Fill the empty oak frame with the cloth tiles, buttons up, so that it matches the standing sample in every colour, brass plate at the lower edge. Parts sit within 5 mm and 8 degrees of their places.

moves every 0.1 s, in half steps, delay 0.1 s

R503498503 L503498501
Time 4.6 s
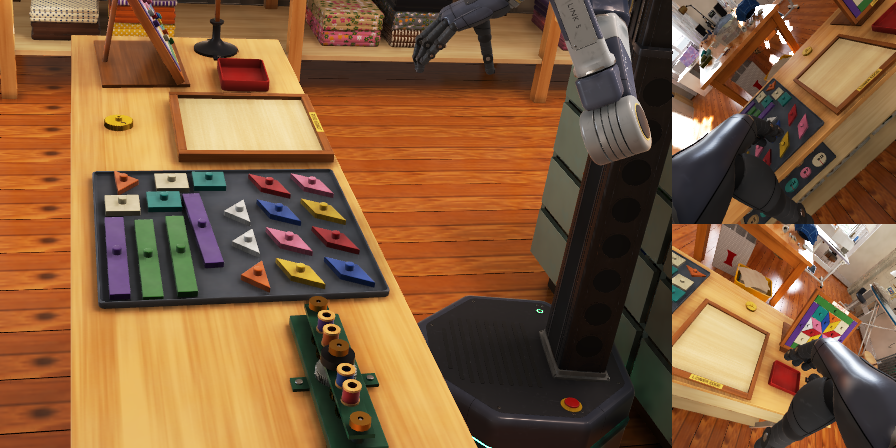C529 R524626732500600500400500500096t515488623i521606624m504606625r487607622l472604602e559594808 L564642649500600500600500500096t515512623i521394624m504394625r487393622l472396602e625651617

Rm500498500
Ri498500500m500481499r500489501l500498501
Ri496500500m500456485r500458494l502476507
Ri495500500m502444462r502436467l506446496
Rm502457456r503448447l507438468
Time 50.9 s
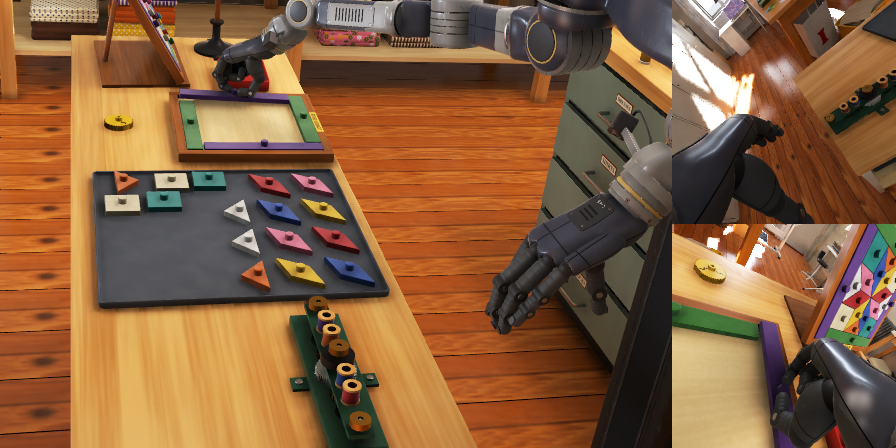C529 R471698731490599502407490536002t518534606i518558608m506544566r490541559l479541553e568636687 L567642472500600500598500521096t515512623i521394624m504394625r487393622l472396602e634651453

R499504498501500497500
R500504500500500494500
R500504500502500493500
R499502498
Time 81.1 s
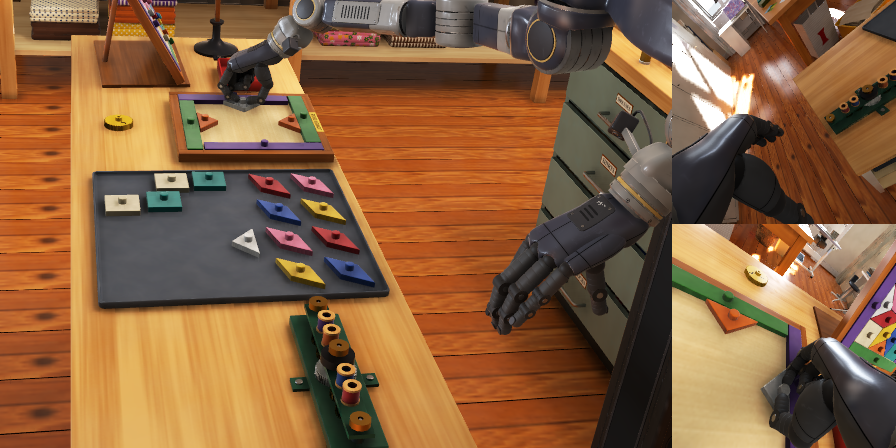C529 R475700726494600501401494512005t518532606i518560608m507544565r490542559l479541553e571635688 L567642472500600500598500521096t515512623i521394624m504394625r487393622l472396602e634651453

R502496499t500496500i500503500
R504486499t500496500
R503472497500498500500t500498500i499503500m500500501r500500501l500500501e507478508
R503456484500490500500t500501500m500499505r500500503l500498503
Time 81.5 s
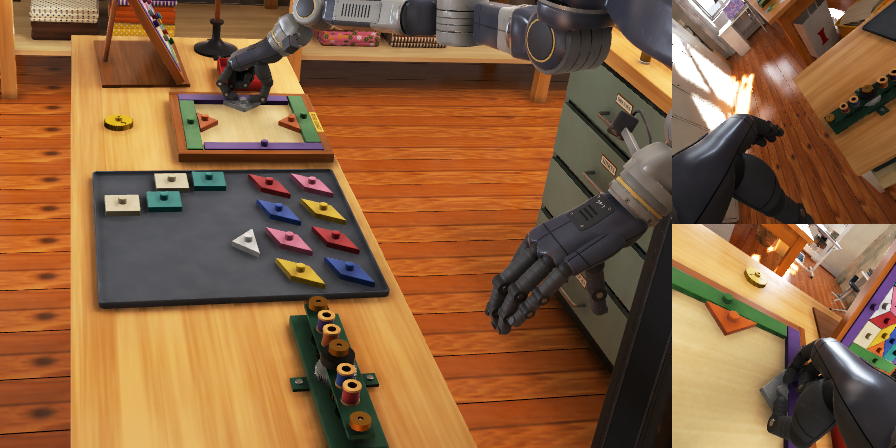C529 R475698725494600501401494512010t518528606i518563608m507544565r490542559l479541553e571635688 L567642472500600500598500521096t515512623i521394624m504394625r487393622l472396602e634651453

R506448465500480500500m500500506r500500504
R507460435500470500500m499500506l500499502
R509478409500466500500m499500504l500500502
R508490394498464501500m500500503r499500502e528496508
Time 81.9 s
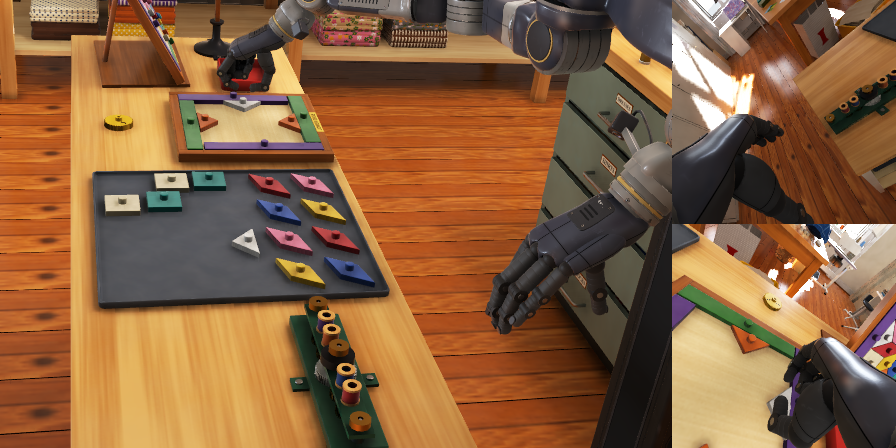C529 R476690715494600500400494494010t518530606i517564608m506544571r490541562l478539556e575630691 L567642472500600500598500521096t515512623i521394624m504394625r487393622l472396602e634651452

R509496390498462501500m500500502l500500502e518498505
R509498390500462500500r500500502e507504502
R511500389500464500500l500500502e504508501
R512500391497464499500r500499501l501500501e499506498
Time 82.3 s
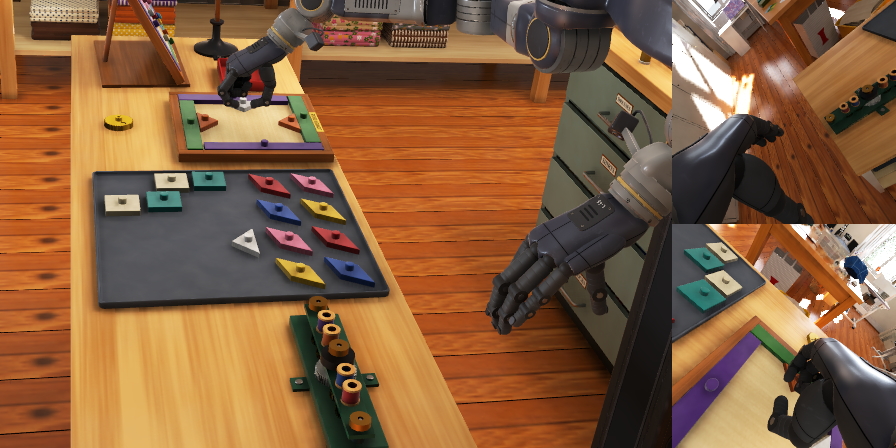C529 R477689691494600499406494467009t518530606i517565608m506544574r490541564l478539558e580630693 L567642472500600500598500521096t515512623i521394624m504394625r487393622l472396602e634651453

R510498392497462499500r500499501e488506495
R507498391500462500500e481506493
R509498390500464500500e479506492
R509498390498464501500e474506490
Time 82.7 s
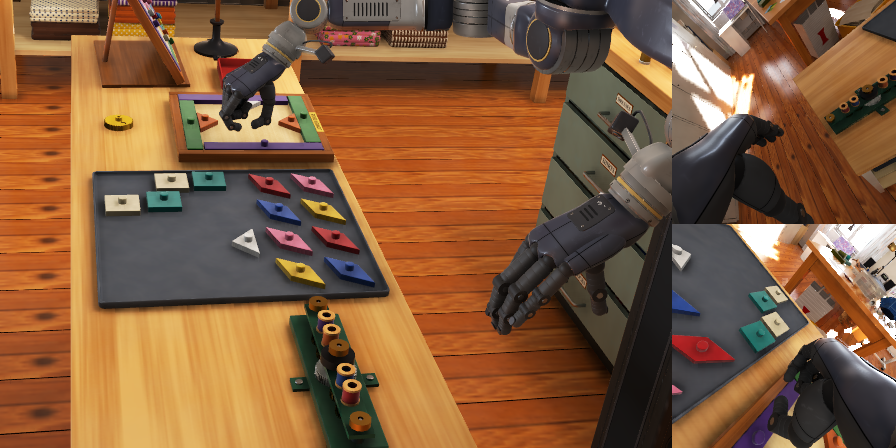C529 R479689667495600497419494442009t518530606i517565608m506543574r490541566l479539559e578631692 L567642472500600500598500521096t515512623i521394624m504394625r487393622l472396602e634651453

R510498392498462501500e469508487
R509500390500462500500e459504484
R509498390500464500500e456504480
R510498392500464500500e450504476
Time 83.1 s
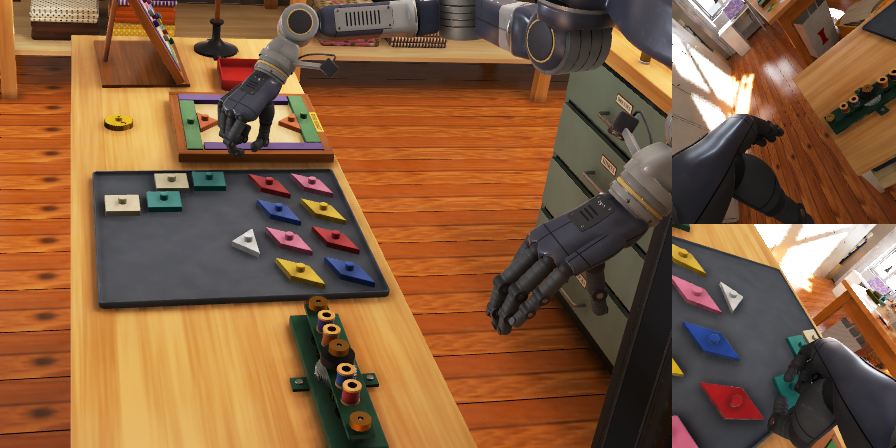C529 R481689640496600496441494419009t518530606i517565608m506543574r490541566l479539559e569632688 L567642472500600500598500521096t515512623i521394624m504394625r487393622l472396602e634651453

R510498392500464500500e447506471
R510498392498464501500e443506466
R510498392498464501500e442502462
R508500393500462500500e437504453
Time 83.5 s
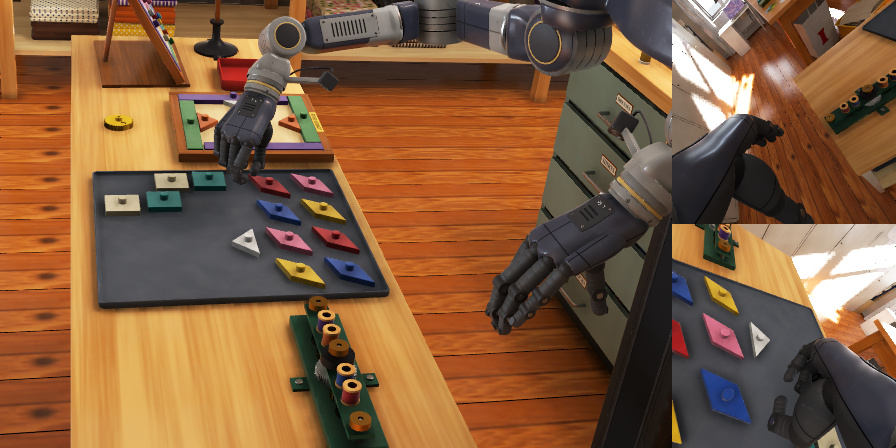C529 R483689619497600494463494407009t518530606i517565608m506543574r490541566l479539559e561633683 L567642472500600500598500521096t515512623i521394624m504394625r487393622l472396602e634651453

R507502397500462500500e437506447
R507512412500464500500e444514444
R507524431500466500500e453518446
R506532458498472501500e468518458
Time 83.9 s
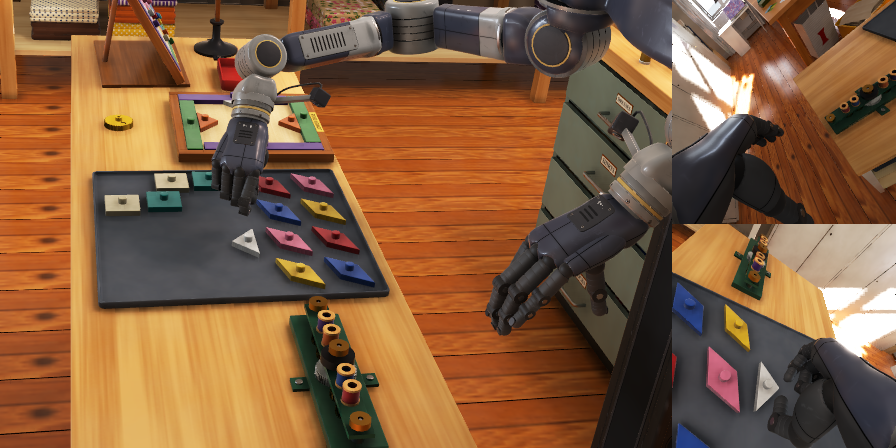C529 R484691597499600495490495401009t518530606i517565608m506543574r490541566l479539559e548634672 L567642472500600500598500521096t515512623i521394624m504394625r487393622l472396602e634651453

R503530484498480501500
R503518497500488500500
hold
R501500502
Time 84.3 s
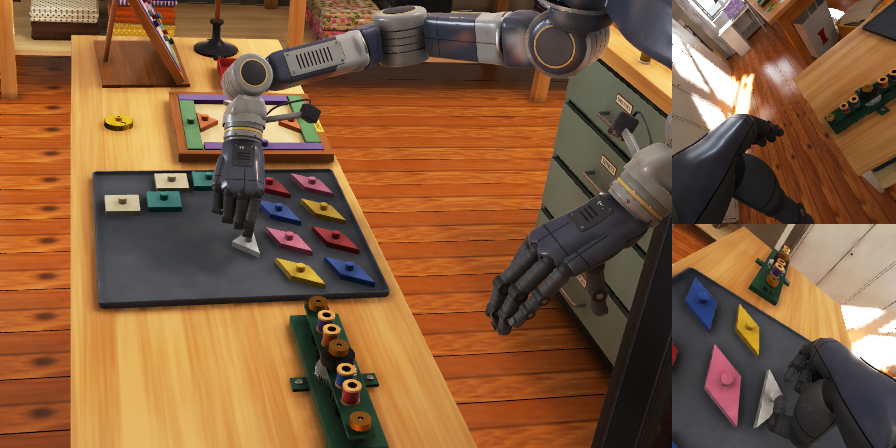C529 R485696593500600494504494400009t518530606i517565608m506544574r490541566l479539559e543637666 L567642472500600500598500521096t515512623i521394624m504394625r487393622l472396602e634651453

hold
R501502502
R501512502
R501524504
R501526504
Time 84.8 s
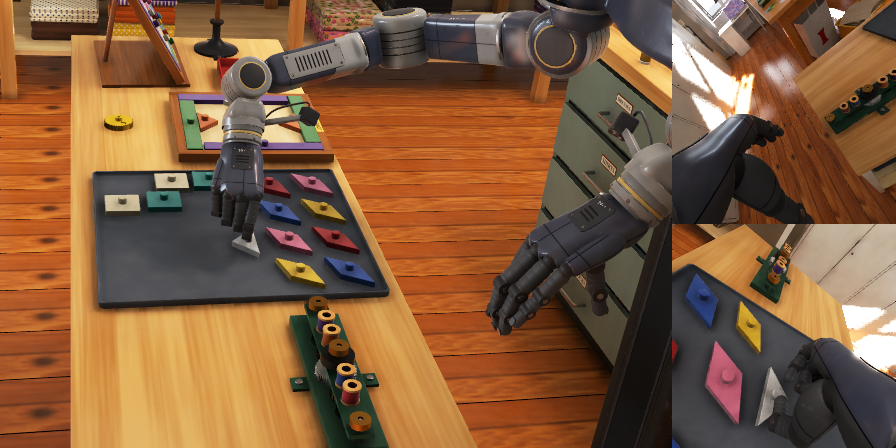C529 R484699594500600494503494400009t518530606i517565608m506544574r490541566l479539559e543638665 L567642472500600500598500521096t515512623i521394624m504394625r487393622l472396602e634651453

R503520501
R502510499
hold
hold
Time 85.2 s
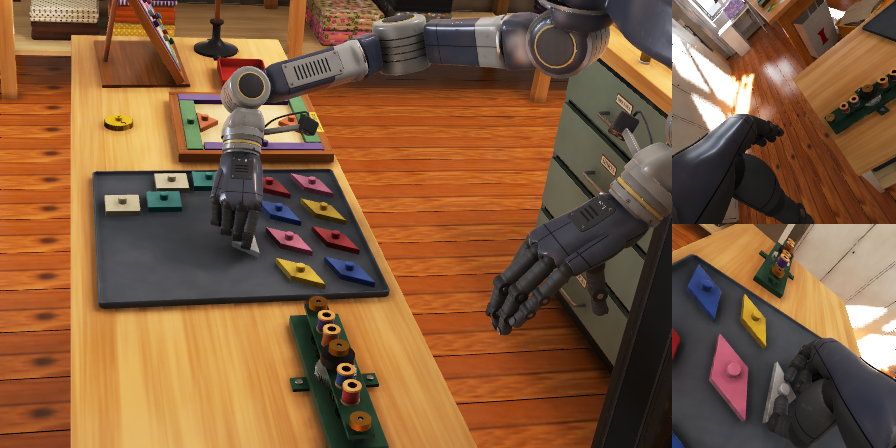C529 R484702594500600494503494400009t518530606i517565608m506544574r490541566l479539559e543641665 L567642472500600500598500521096t515512623i521394624m504394625r487393622l472396602e634651453

Rt500504501i501495500
hold
Ri501495500
Ri501495500
Rt500497500i500495500
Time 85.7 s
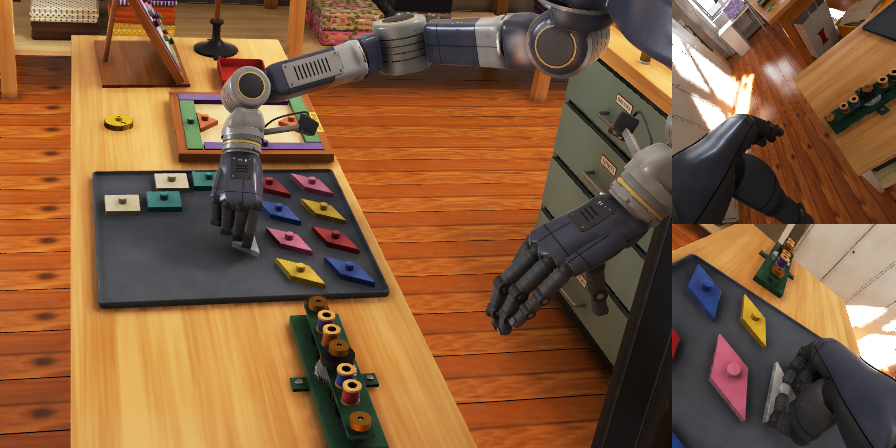C529 R484702594500600494503494400004t518533606i518560608m506544574r490541566l479539559e543641665 L567642472500600500598500521096t515512623i521394624m504394625r487393622l472396602e634651453

Rt500498500i500499499
Rt500501499i500498498m500500499r500500499l500500499
Rt500503499m500500497r500500497l500500497
R503498503t500504499i500497499
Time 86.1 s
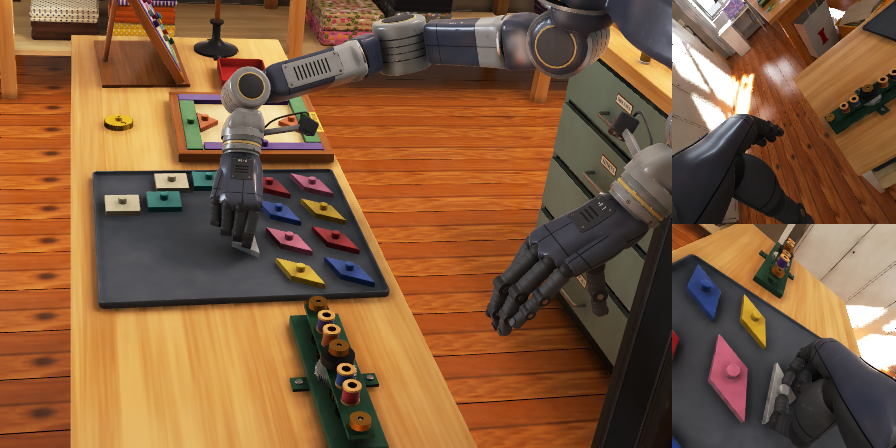C529 R484702594500600494503494400004t518532606i519558608m506544574r490541565l479539559e543641664 L567642472500600500598500521096t515512623i521394624m504394625r487393622l472396602e634651453

R503488501m500500497r500500497
R501472502m500500497r500500497l501501498
R502456506498506501500i501496498m500500497l501501498
R503446516500514500500m500500497r500500497l500501498e510470526
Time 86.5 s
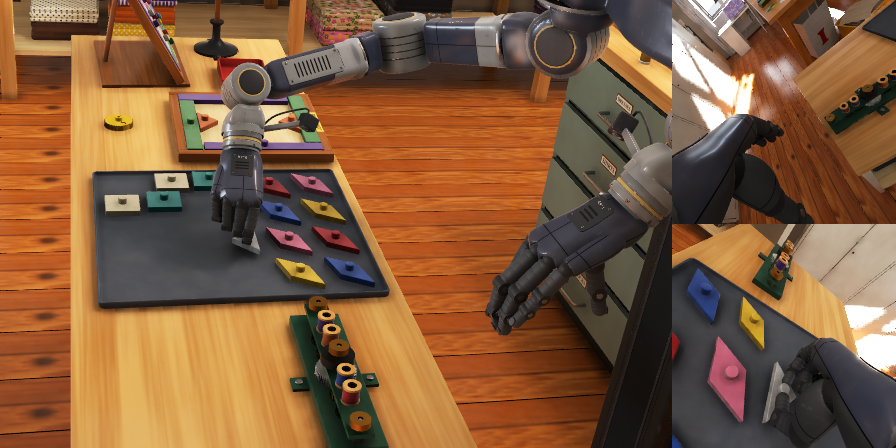C529 R484699594500600494503494400002t518534606i518558608m506544570r490540562l479540556e543640665 L567642472500600500598500521096t515512623i521394624m504394625r487393622l472396602e634651453

R502454539500522500500e523468539
R500468561500530500500m500500497r500501498l500500498
R500482571500536500500
R500492578500536500500
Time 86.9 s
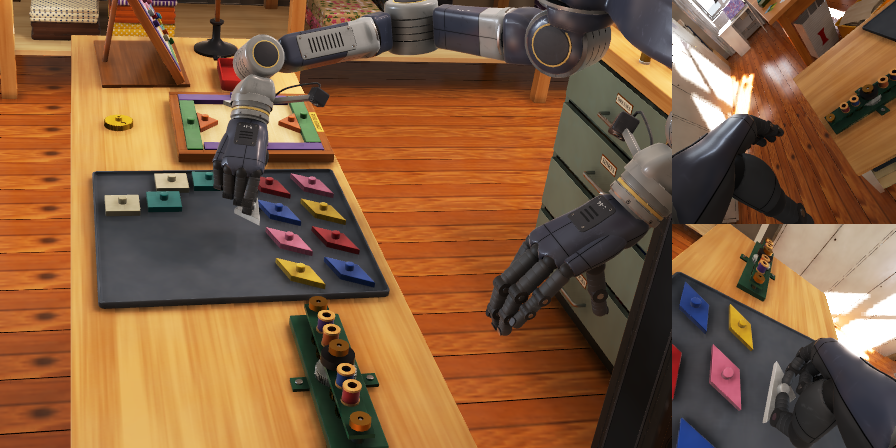C529 R484690602499600494487494401002t518534606i519558608m506544567r490541559l478541554e549634674 L567642472500600500598500521096t515512623i521394624m504394625r487393622l472396602e634651453

R500498580497534499500e553498542
R502500579497534499500e552494538
R502500577500536500500e549488535
R500500578502536499500
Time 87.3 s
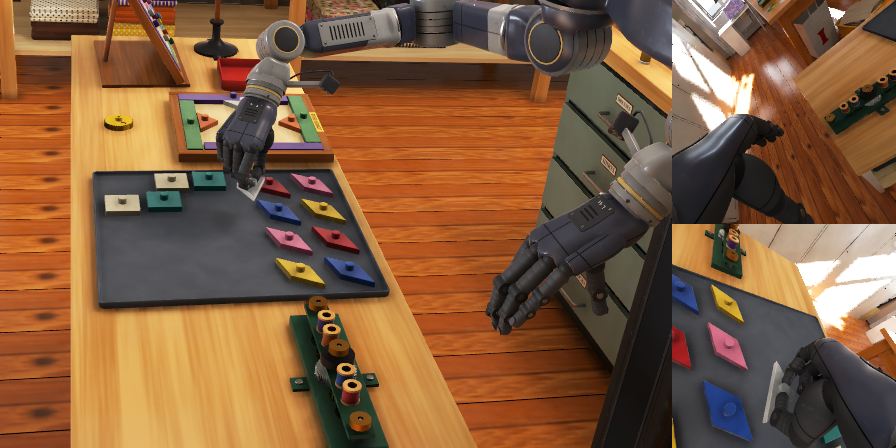C529 R484689619498600494461493408002t518534606i519558608m506544565r490541558l479540553e560633683 L567642472500600500598500521096t515512623i521394624m504394625r487393622l472396602e634651453

R500498580502534499500
R500498580501536502500
R502500577501536502500e542490520
R502500577500534500500e535486516
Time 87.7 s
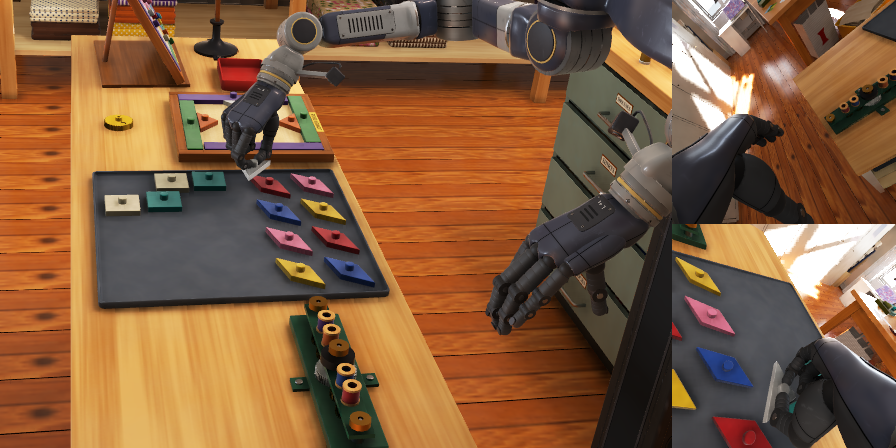C529 R484689636496600495437494422002t518534606i519558608m506544565r490541558l479540553e571632689 L567642472500600500598500521096t515512623i521394624m504394625r487393622l472396602e634651453

R500498580500534500500e534486514
R500498580500536500500
R500498580502536499500
R500498578502536499500
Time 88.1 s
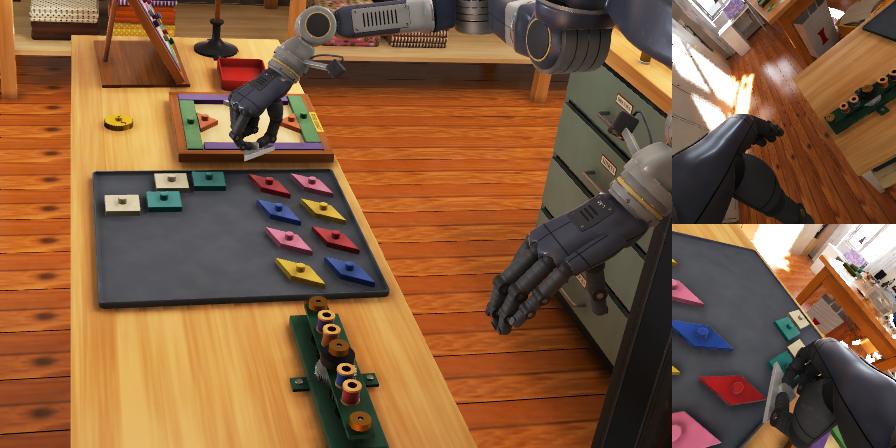C529 R483689654495600496419494442002t518534606i519558608m506544565r490541558l479540553e579629693 L567642472500600500598500521096t515512623i521394624m504394625r487393622l472396602e634651453

R502500577500536500500e523488507
R501500575501534502500e519484507
R500500571501534502500e514478506
R500502565500536500500e508480504
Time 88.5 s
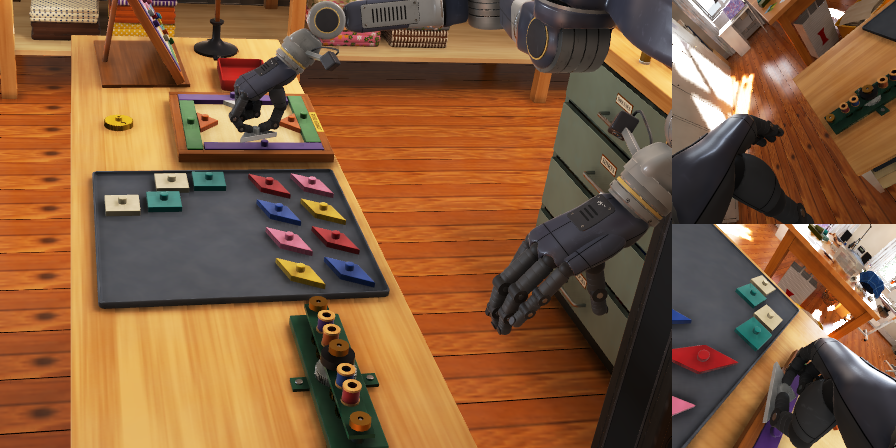C529 R483690671494600498406494465002t518534606i519558608m506544565r490541558l479540553e585626695 L567642472500600500598500521096t515512623i521394624m504394625r487393622l472396602e634651453

R502508552500536500500
R502516539502534499500
R501520523503524501500
R501520510501514502500
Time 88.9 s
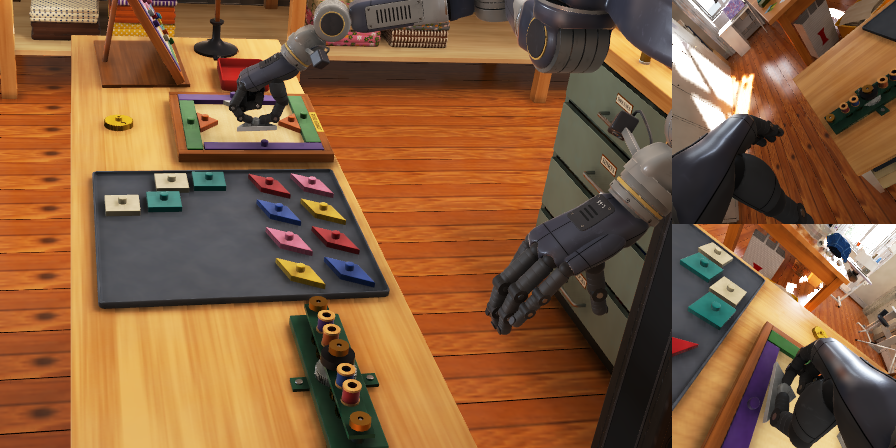C529 R483692683494600499401494492002t518534606i519558608m506544565r490541558l479540553e586622695 L567642472500600500598500521096t515512623i521394624m504394625r487393622l472396602e634651453

R503512503500508500500
R502504499
hold
R502498499
